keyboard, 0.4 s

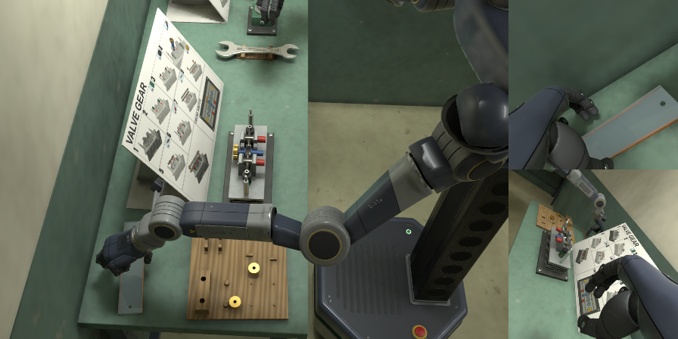R 46 994 1144, -13 96 -26, -41 -29 -86, 32, tips 15 24 124, 24 70 125, 6 70 125, -10 40 66, -21 39 59. L -282 1179 554, 0 100 0, 100 0 6, 62, tips 15 -8 124, 24 -85 125, 6 -85 125, -10 -40 66, -21 -39 60. Base. Camera 1217, 0 83 56, 100 0 0

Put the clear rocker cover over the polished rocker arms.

L> f21 s1
